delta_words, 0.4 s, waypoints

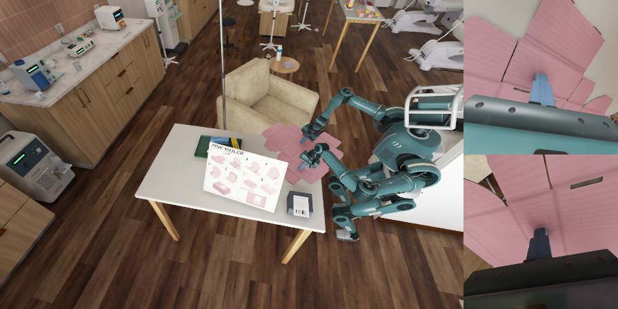R 487 1062 1012, -30 95 8, 58 24 -78, 0. L 426 1062 784, -32 94 6, -79 -31 53, 0. Base. Camera 1929, 0 76 64, 100 0 0

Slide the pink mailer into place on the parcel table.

R left 34 down 4 near 23 tipaway 7 ccw 22 tipright 1 L right 59 down 6 near 25 tipaway 7 ccw 21 tipright 2 B500500500
